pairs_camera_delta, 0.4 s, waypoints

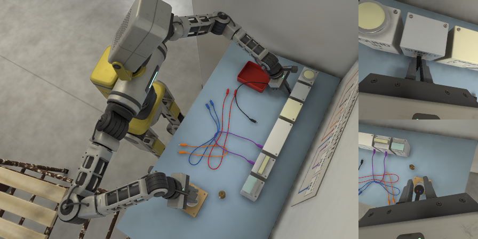R 53 274 979, 57 37 73, -12 92 -37, 27. L 525 -140 1330, 60 56 57, -51 82 -27, 11. Base. Camera 1274, -14 -39 -91

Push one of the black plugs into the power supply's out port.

R: position x=+1 y=+0 z=+0 rotation rx=+0.0 ry=-0.1 rz=+0.0 | L: position x=+9 y=+3 z=-6 rotation rx=-0.8 ry=+1.5 rz=-0.4 grip=-11 | base forward=+0 left=+0 turn_left=+0.0
